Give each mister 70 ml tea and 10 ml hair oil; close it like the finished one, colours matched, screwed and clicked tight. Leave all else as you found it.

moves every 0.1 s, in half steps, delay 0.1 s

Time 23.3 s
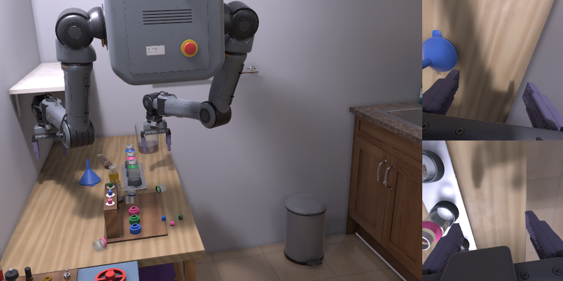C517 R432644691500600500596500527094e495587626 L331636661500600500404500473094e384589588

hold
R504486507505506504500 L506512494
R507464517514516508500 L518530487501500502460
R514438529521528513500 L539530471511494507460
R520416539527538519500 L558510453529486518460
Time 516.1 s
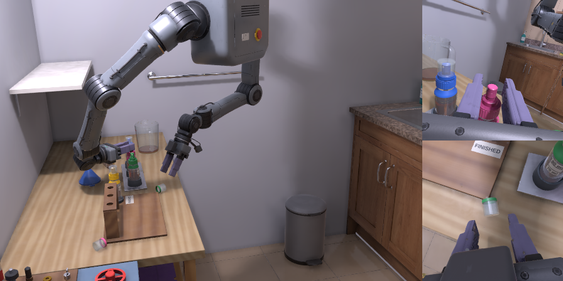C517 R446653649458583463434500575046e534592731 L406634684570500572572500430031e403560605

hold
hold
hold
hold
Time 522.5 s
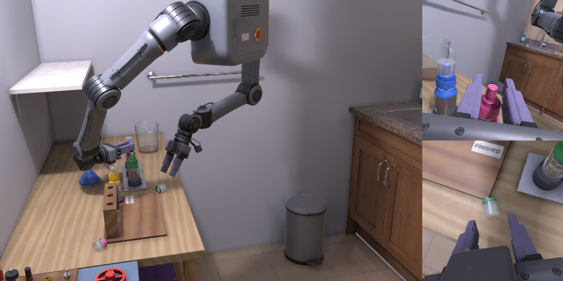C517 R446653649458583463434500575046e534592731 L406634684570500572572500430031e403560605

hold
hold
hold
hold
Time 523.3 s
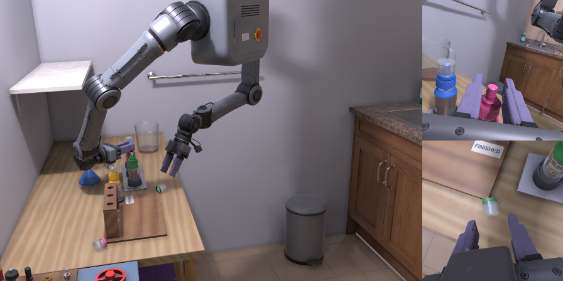C517 R446653649458583463434500575046e534592731 L406634684570500572572500430031e403560605

hold
hold
hold
hold
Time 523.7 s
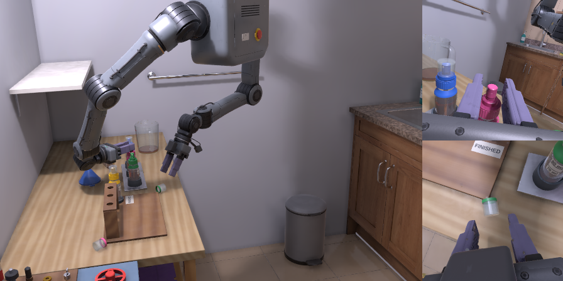C517 R446653649458583463434500575046e534592731 L406634684570500572572500430031e403560605

hold
hold
hold
hold
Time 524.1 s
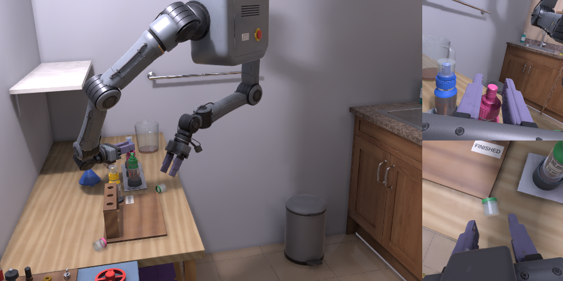C517 R446653649458583463434500575046e534592731 L406634684570500572572500430031e403560605

hold
hold
hold
hold
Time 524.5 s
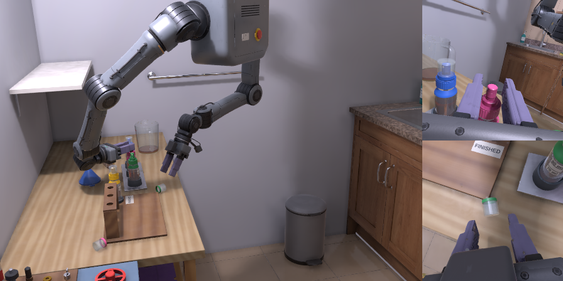C517 R446653649458583463434500575046e534592731 L406634684570500572572500430031e403560605

hold
hold
hold
hold
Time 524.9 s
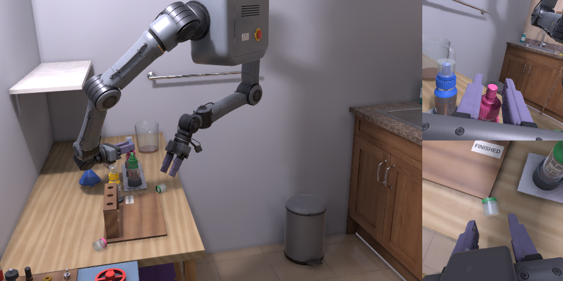C517 R446653649458583463434500575046e534592731 L406634684570500572572500430031e403560605

hold
hold
hold
hold
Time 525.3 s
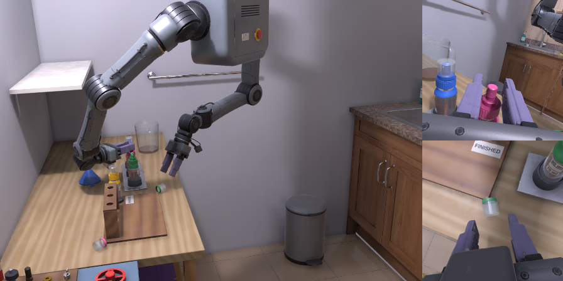C517 R446653649458583463434500575046e534592731 L406634684570500572572500430031e403560605

hold
hold
hold
hold
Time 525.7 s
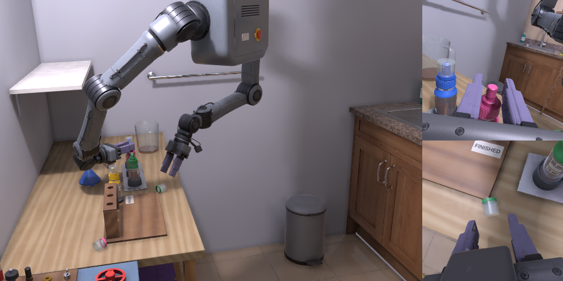C517 R446653649458583463434500575046e534592731 L406634684570500572572500430031e403560605

hold
hold
hold
hold
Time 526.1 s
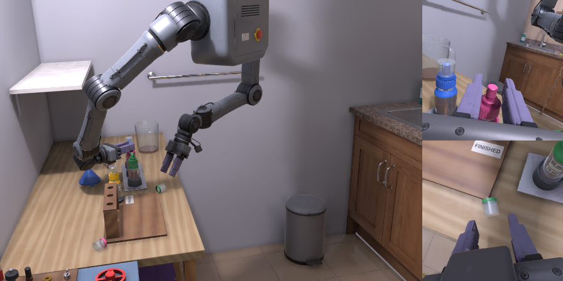C517 R446653649458583463434500575046e534592731 L406634684570500572572500430031e403560605

hold
hold
hold
hold
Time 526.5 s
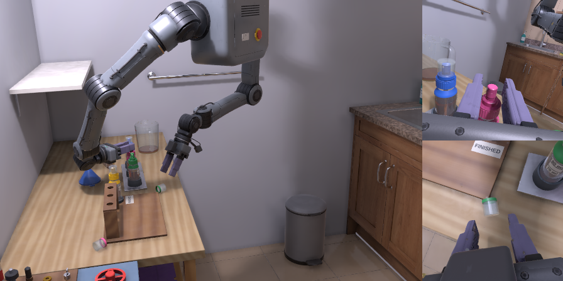C517 R446653649458583463434500575046e534592731 L406634684570500572572500430031e403560605

hold
hold
hold
hold
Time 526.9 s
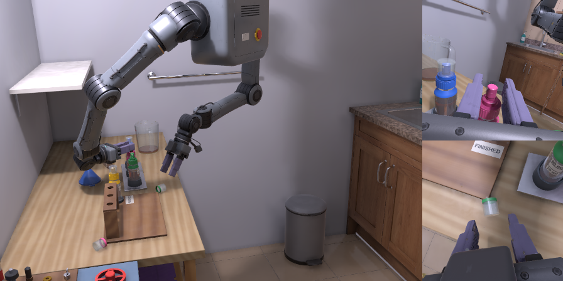C517 R446653649458583463434500575046e534592731 L406634684570500572572500430031e403560605

hold
hold
hold
hold
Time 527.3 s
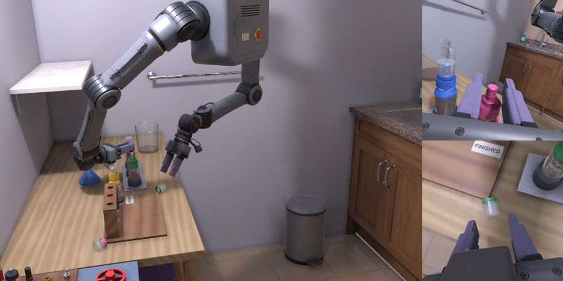C517 R446653649458583463434500575046e534592731 L406634684570500572572500430031e403560605

hold
hold
hold
hold
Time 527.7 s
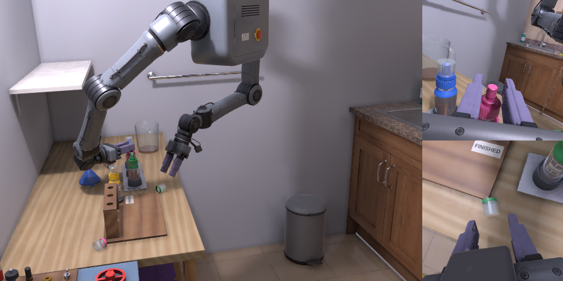C517 R446653649458583463434500575046e534592731 L406634684570500572572500430031e403560605

hold
hold
hold
hold
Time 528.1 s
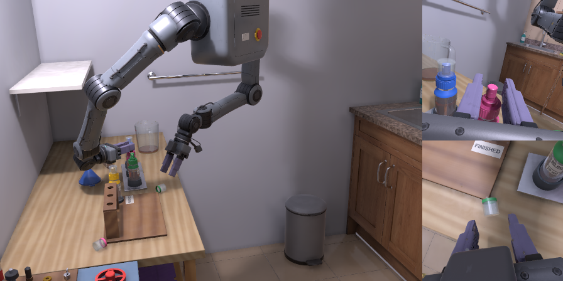C517 R446653649458583463434500575046e534592731 L406634684570500572572500430031e403560605

hold
hold
hold
hold
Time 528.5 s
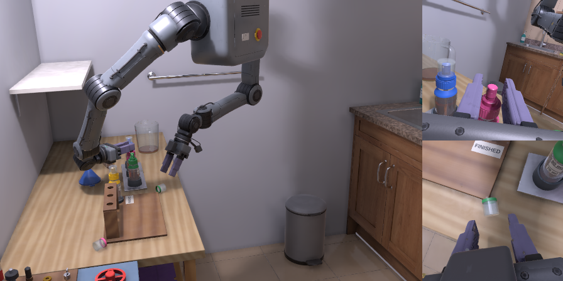C517 R446653649458583463434500575046e534592731 L406634684570500572572500430031e403560605

hold
hold
hold
R492518491502502499500
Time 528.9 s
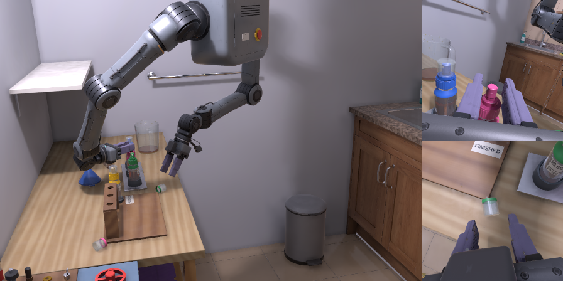C517 R446653649458583463434500575046e534592731 L406634684570500572572500430031e403560605

R486536480502504499500
R481544474500504500500
R480546477498504501500
R480540481
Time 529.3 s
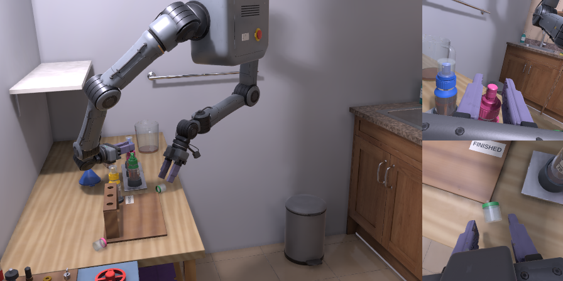C517 R443661645457583464436500577046e529592724 L406634684570500572572500430031e403560605

R483532487500502500500
R492518493
hold
R500500500
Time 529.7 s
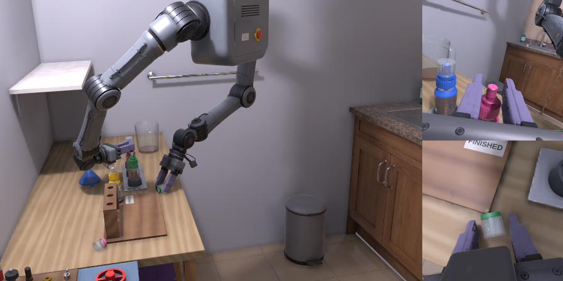C517 R440667642457583465437500578046e526592721 L406634684570500572572500430031e403560605

R500500500500500500460
R500498500500500500460
R500500500500500500460
hold
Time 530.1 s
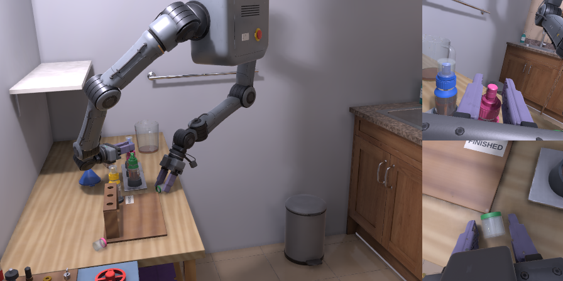C517 R440667642457583465437500578046e526592721 L406634684570500572572500430031e403560605

R500500500500500500461
hold
hold
hold
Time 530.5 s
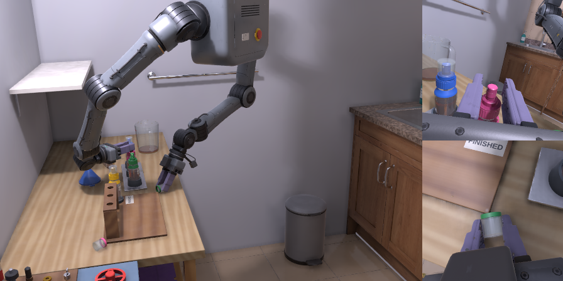C517 R440667642457583465437500578029e526592721 L406634684570500572572500430031e403560605

hold
hold
hold
hold
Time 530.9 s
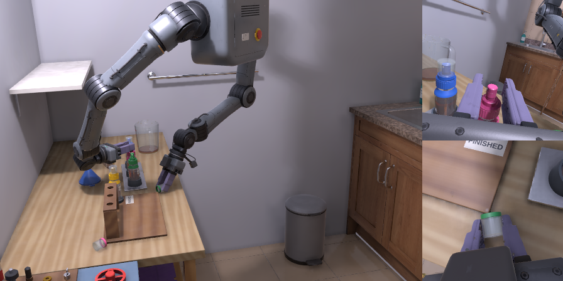C517 R440667642457583465437500578029e526592721 L406634684570500572572500430031e403560605

hold
hold
hold
hold
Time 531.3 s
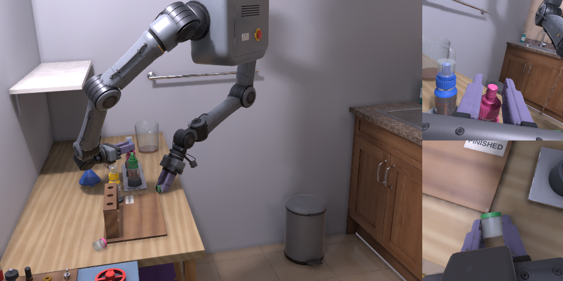C517 R440667642457583465437500578029e526592721 L406634684570500572572500430031e403560605

hold
hold
hold
hold
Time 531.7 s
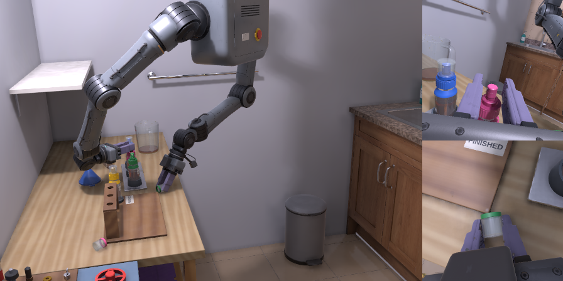C517 R440667642457583465437500578029e526592721 L406634684570500572572500430031e403560605

hold
hold
hold
hold
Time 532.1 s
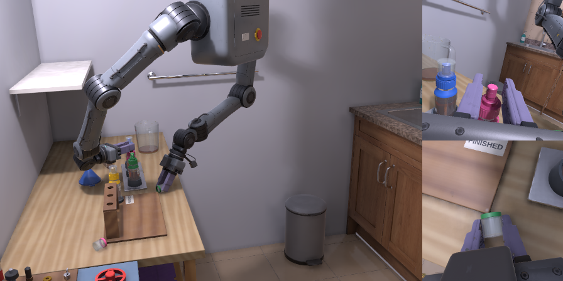C517 R440667642457583465437500578029e526592721 L406634684570500572572500430031e403560605

hold
hold
hold
hold
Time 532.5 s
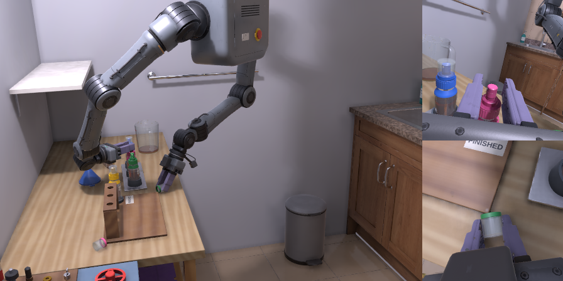C517 R440667642457583465437500578029e526592721 L406634684570500572572500430031e403560605

hold
hold
hold
hold
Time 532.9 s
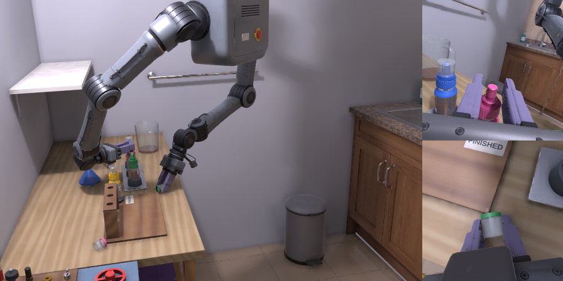C517 R440667642457583465437500578029e526592721 L406634684570500572572500430031e403560605

hold
hold
hold
hold
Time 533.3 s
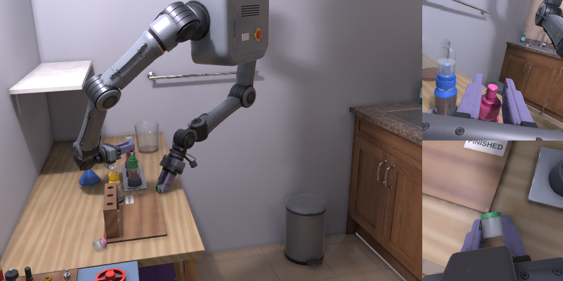C517 R440667642457583465437500578029e526592721 L406634684570500572572500430031e403560605

hold
hold
hold
hold
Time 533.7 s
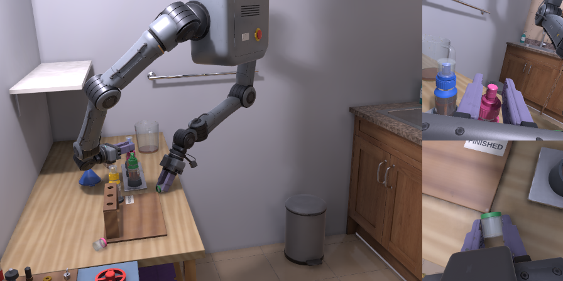C517 R440667642457583465437500578029e526592721 L406634684570500572572500430031e403560605

hold
hold
hold
hold
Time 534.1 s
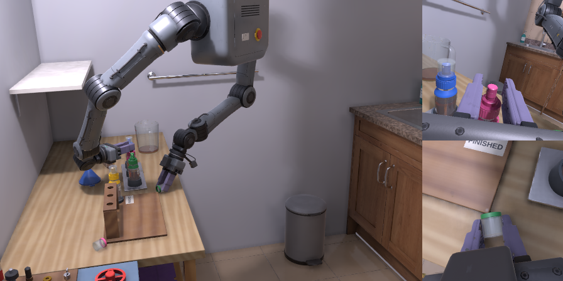C517 R440667642457583465437500578029e526592721 L406634684570500572572500430031e403560605

hold
hold
hold
hold
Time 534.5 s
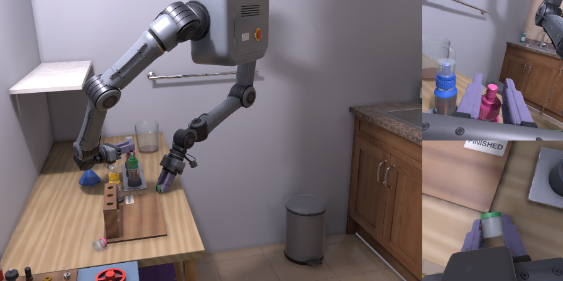C517 R440667642457583465437500578029e526592721 L406634684570500572572500430031e403560605

hold
hold
hold
R500474500 L500476500
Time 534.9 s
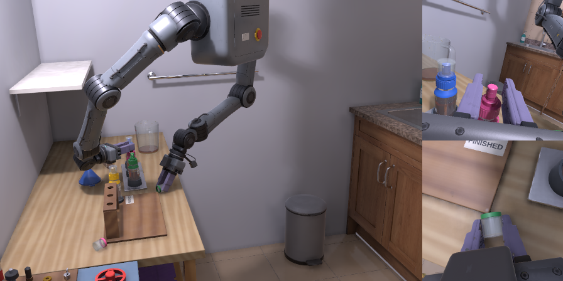C517 R440667642457583465437500578029e526592721 L406634684570500572572500430031e403560605

R499448503501498502500 L500450496497500499504
R500432516504490511500 L505442472480498493500
R502424536508478526500 L515446445463498487510
R505426562515464542500 L525458422447496479500
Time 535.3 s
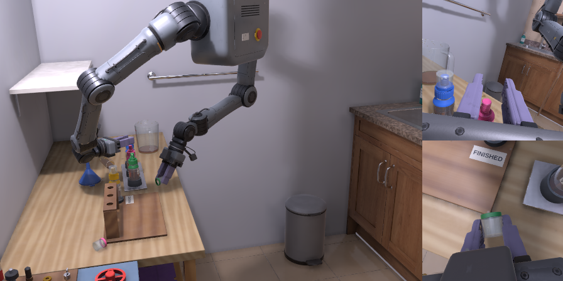C517 R440655645453581464433494574029e529592730 L407624680569505572572491432031e398547591

R506434579523454556500 L527468406438492475516
R500444578533452562500 L527478397432488474500
R494452566542452561500 L524488392430484473500
R485462550550454559500 L519500391430480473500
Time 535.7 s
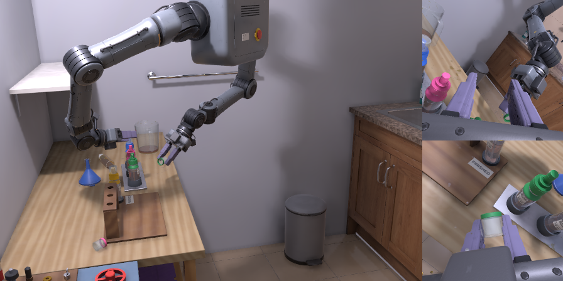C517 R441642659438568460423458548029e530587750 L412617662567524571572454448047e399532575

R480470541557456555500e469472547 L513508389428474474500
R475474533560460553500e463476532 L510514388428470474500
R470476528565462553500e461482520 L507520386429466476500
R467478519568464547500e455486510 L503524388433462478500
